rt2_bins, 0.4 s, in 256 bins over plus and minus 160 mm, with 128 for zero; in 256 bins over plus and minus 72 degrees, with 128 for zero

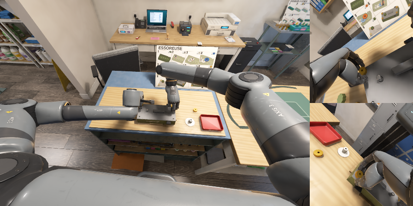R 533 -63 84, 0 0 -100, -98 -21 0, 27, tips 17 24 124, 25 67 125, 6 67 125, -13 42 57. L 524 138 82, 0 0 -100, -99 -14 0, 26, tips 17 -24 123, 25 -67 125, 6 -67 125, -14 -43 57. Base. Head 6 53. Camera 124 8 643, 60 6 -80, 10 -99 0

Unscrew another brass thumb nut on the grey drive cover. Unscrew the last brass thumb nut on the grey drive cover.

0 127 127 128 128 128 52 167 128 131 128 128 127 128 128 128 128 128 127 134 127 129 128 128 128 52 167 128 127 128 128 128 128 128 129 128 128 130 134 128 128 128 128 128
